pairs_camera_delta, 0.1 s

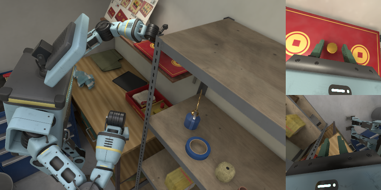R -130 256 1040, -8 73 68, -98 5 -18, 26. L 156 -281 1296, 52 28 81, 56 60 -57, 55. Base. Camera 1182, 9 -73 -68

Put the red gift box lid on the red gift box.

R: position x=+0 y=+0 z=+0 | L: position x=+2 y=+2 z=+5 rotation rx=+0.0 ry=+0.1 rz=+0.0 | base forward=+0 left=+0 turn_left=+0.0
